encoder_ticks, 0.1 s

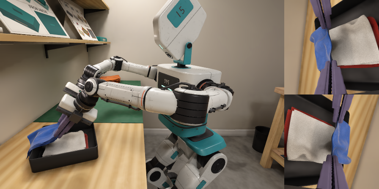R joints 104 26 -100 86 -101 55 -28, 651 -42 107, 57 27 -77, 81 -1 59, 2. L joints 102 32 -98 87 -98 52 -37, 654 71 107, 56 -34 -76, -80 2 -60, 3. Torso joints 224. Base. Camera 559 679 443, -36 -88 -31, -93 37 2
3235,2341,910,3021,895,2679,1728,2,3207,2415,938,3036,931,2643,1624,3,224,0,0,2048

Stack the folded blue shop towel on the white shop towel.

3230,2358,909,3065,899,2693,1754,6,3204,2431,936,3074,941,2662,1644,0,224,0,0,2048
